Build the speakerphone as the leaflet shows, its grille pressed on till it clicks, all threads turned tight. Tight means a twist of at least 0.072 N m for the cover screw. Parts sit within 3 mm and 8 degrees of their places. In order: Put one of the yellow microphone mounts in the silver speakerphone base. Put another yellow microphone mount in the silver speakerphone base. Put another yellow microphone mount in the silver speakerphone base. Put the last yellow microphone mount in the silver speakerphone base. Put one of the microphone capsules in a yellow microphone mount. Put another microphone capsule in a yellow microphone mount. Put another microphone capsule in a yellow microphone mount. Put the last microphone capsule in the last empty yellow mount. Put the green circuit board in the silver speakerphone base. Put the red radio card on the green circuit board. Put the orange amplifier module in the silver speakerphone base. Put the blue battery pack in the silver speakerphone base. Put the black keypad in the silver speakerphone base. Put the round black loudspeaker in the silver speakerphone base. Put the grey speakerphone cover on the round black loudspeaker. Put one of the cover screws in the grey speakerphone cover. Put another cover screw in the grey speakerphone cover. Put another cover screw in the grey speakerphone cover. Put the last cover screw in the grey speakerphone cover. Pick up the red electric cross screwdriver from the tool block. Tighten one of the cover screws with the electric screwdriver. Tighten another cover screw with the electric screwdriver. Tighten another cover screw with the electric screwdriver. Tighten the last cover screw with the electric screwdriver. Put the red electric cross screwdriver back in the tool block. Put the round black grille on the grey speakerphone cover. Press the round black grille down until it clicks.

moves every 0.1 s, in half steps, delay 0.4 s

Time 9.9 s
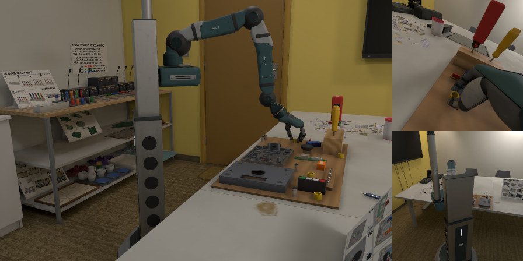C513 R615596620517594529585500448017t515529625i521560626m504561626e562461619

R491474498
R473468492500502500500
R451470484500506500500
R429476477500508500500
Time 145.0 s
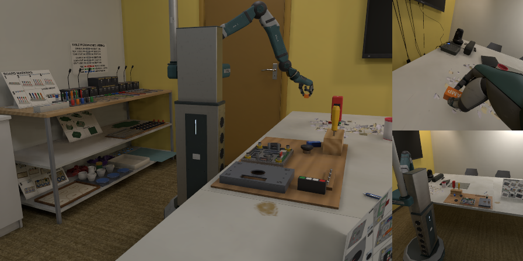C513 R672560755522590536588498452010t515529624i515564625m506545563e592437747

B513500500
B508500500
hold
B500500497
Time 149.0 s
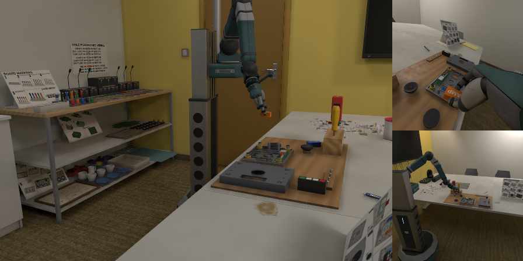C513 R572561601538590481460498408010t515529624i515564625m506545563e557437679

hold
hold
hold
R514500501500498500500 B500500500
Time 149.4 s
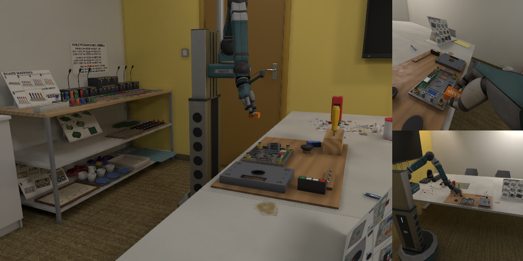C513 R561561598537590478453498412010t515529624i515564625m506545563e552437677

R532500502500494500500
R540500504500492500500
R543500504500492500500
R536498503500494500500
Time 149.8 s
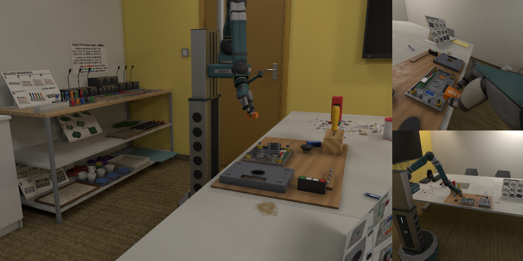C513 R559560598536590478452498412010t515529624i515564625m506545563e551437677

R523500503500496500500
R512500502
hold
hold
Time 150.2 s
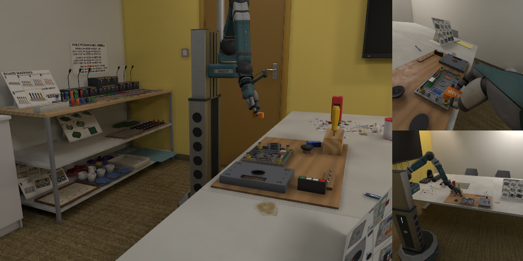C513 R567561598538590480456498410010t515529624i515564625m506545563e555437677

hold
hold
hold
R503500500
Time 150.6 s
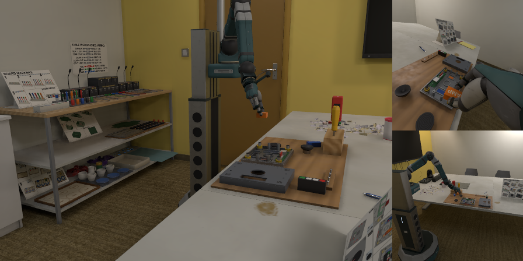C513 R570561599538590480458498409010t515529624i515564625m506545563e556437677

hold
R502500501500500500500
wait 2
B500500499
B500500491
B501500477
R498500499 B502500461
R498500499 B503500449
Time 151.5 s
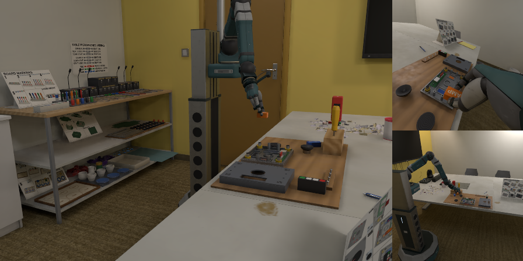C513 R571561599538590480458498409010t515529624i515564625m506545563e556437677

B503500439
R497498500 B503500434
B502500432
R500500500 B502500436
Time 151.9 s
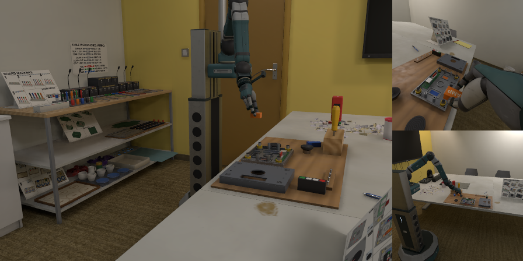C513 R561561597537590478452498412010t515529624i515564625m506545563e552437676

B502500443
B502500455
B501500469
R502500501 B500500485
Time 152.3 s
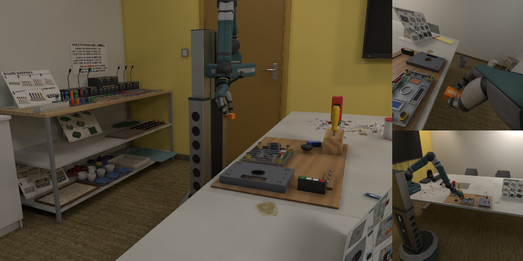C513 R530560594532590471436498423010t515529624i515564625m506545563e537437674

R503498500
hold
R500500500
hold
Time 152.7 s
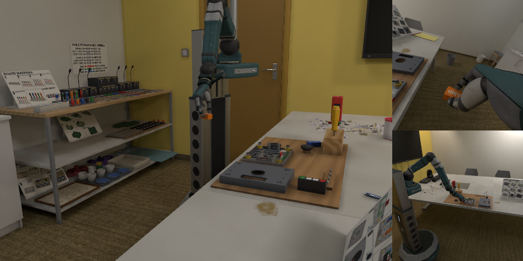C513 R509561597527590467426498433010t515529624i515564625m506545563e527437674

hold
R512504492500498500500
R523510480500494500500
R539518467500490500500
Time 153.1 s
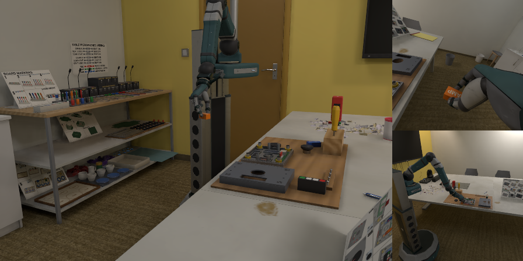C513 R508561597527590467425498433010t515529624i515564625m506545563e526437675

R553524455500488500500
R563526446500486500500
R570528441500484500500
R573530440500484500500
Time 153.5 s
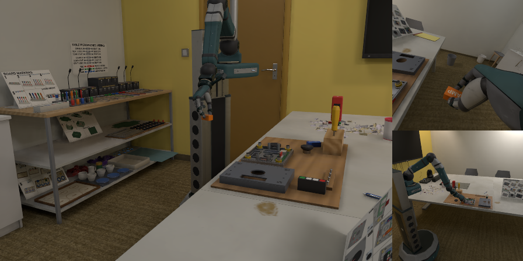C513 R512562594528590468427498431010t515529624i515564625m506545563e528439673

R573530440498486499500
R573530440497486500500
R571530439499486502500
R570530441500488500500
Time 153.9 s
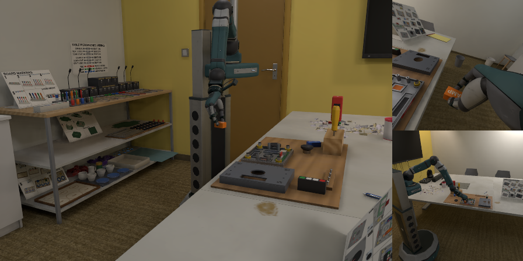C513 R526568582531591472436498424010t515529624i515564625m506545563e534446667

R572530442498488499500t502518495i504480493
R572530442497488500500
R568530444499488502500
R560530450500490500500
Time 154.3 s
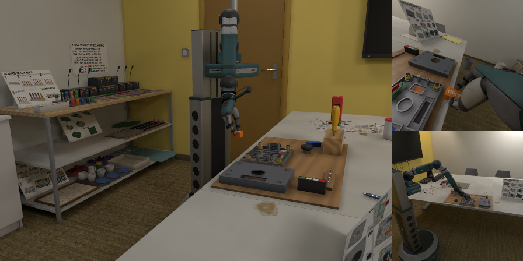C513 R541575568534591475444498417010t515529624i515564625m506545563e541458661

R551528459498492499500
R538528469
R526526477498496499500
R513522487
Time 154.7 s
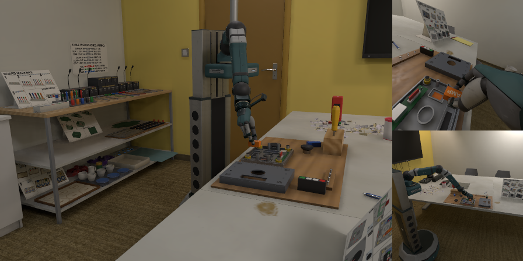C513 R557582556536591478452498412010t515529624i517564626m506545563e548472657

R504516495
R500510500
hold
Rt503519494i501481493
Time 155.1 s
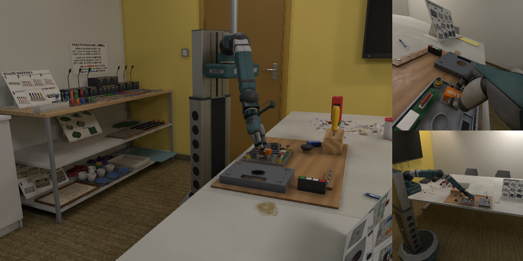C513 R564588550537591479455498411010t515529624i517564626m506545563e552485656

hold
hold
R497500500500504497500
R496502499502506494500
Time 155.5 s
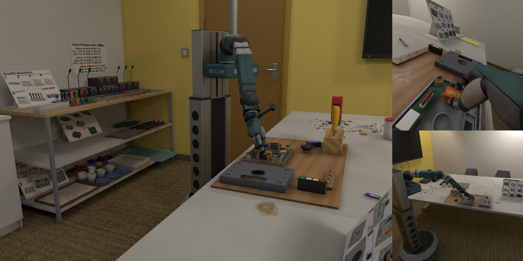C513 R564590550537591479455497411010t515529624i517564626m506545563e553489656

R496504499
R497506500501502498500
R500508500
R500508500
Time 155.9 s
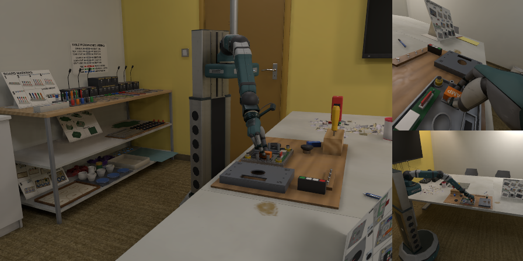C513 R564590549538590478454498411011t516529624i515564625m506545562e552489656

R500508500
R500510500
hold
R499506502
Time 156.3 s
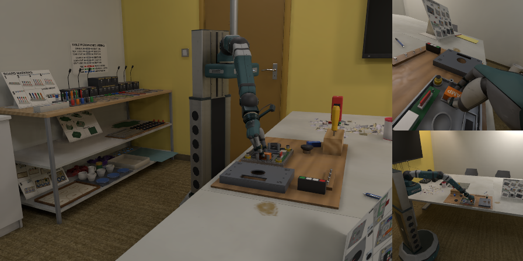C513 R564592549539590479452500412010t516529624i515564625m506545562e552490656

hold
hold
Rt501510497i502490497
Rt500499500i500499500
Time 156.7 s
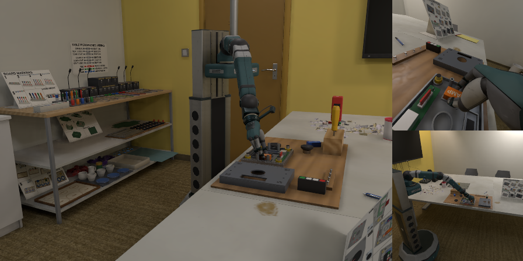C513 R564593549539590479452500412010t516529624i515563625m506545562e552492656

Rt500498500i500502500
Rt500496500i499504500
Rt500496500i499506500m500500502
Ri500507500m500499507
Rm500498508
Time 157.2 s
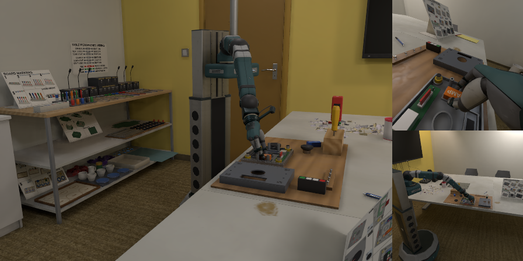C513 R564593549539590479452499412012t516528624i516564625m506545563e552492656

Ri499507500m500500504
R498492499m500500505
R498478499
R492462507m500500504
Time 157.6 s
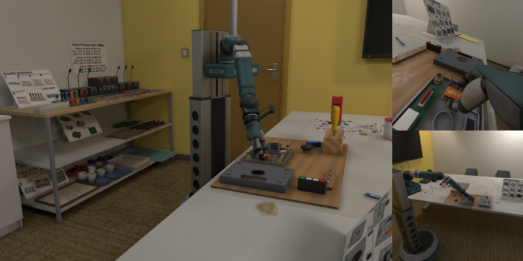C513 R564593550539590479453499412017t515523624i516567625m506544565e552492656

R479454519500504500500t500501500i500499500
R463452534500506500500i500497500
R444458548500508500500
R434464557500510500500i500497500
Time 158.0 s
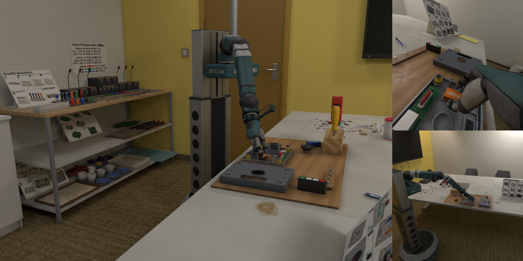C513 R564591549539590479452500412021t515523624i515574625m506543572e552490656

R430470562500512500500
R430474562503512500500
R427476562503512500500
R426476564500514500500
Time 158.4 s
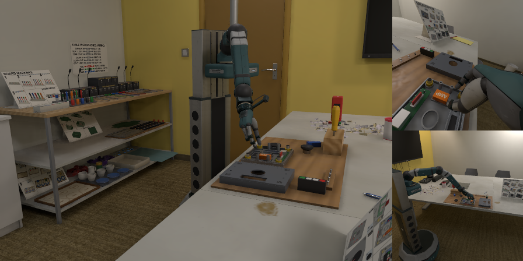C513 R556582556538590476449499414019t515523624i515572625m506543574e548473656

R426476564500514500500
R429476564502514501500
R430478562502514501500
R434480557502514501500
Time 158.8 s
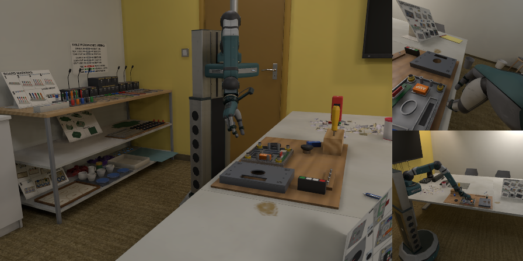C513 R540575570536589473441499419018t515524624i515571625m506543574e541459660

R440482550502512501500
R449484541502510501500
R460488535500510500500
R469490526501508498500
